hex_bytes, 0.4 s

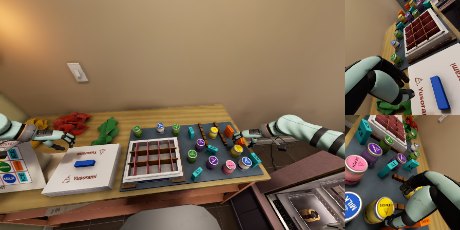R 361 516 329, 0 100 0, -90 0 43, 57, tips 12 4 105, 18 74 105, 4 74 105. L -454 442 264, 0 100 0, -86 0 -52, 15, tips 13 -25 104, 18 -53 106, 3 -54 105. Base. Camera 646, 0 69 72, 100 0 0

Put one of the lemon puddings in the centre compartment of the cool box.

8057F59738008008004B0800800800800800800800800800800800800800800800CF7800800800800800800800800800800800800
